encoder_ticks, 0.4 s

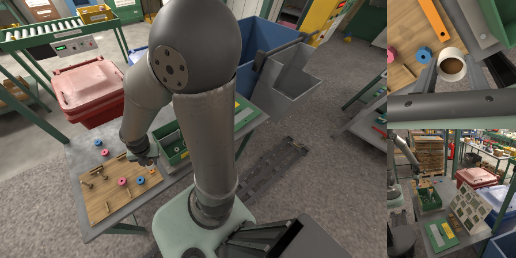R joints 6 8 30 143 -7 30 55, 313 114 125, 0 1 -100, -44 -90 -1, 39. Torso joints 528. Base. Camera -8 107 722, 48 -34 -80, -58 -82 0
2115,2140,2384,3678,1968,2387,2678,39,528,0,0,2048

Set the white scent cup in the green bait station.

2264,2097,2310,3668,2024,2434,2377,36,528,0,0,2048
